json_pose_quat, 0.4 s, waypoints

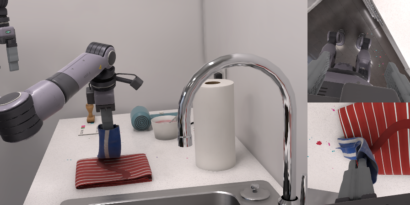R 373 -465 135, 24 24 -94, -66 -67 -34, 2. L 338 -53 280, 0 0 -100, 0 -100 0, 94. Camera -432 -1323 465, 74 63 -23, 64 -77 -7
{"right": {"position": [0.373, -0.465, 0.135], "rotation": [0.160, -0.911, 0.374, -0.068], "gripper": 0.002}, "left": {"position": [0.338, -0.053, 0.280], "rotation": [0.000, 1.000, 0.001, 0.000], "gripper": 0.094}}

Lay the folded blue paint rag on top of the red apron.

{"right": {"position": [0.340, -0.500, 0.090], "rotation": [0.133, -0.915, 0.376, -0.056], "gripper": 0.001}, "left": {"position": [0.338, -0.054, 0.281]}}
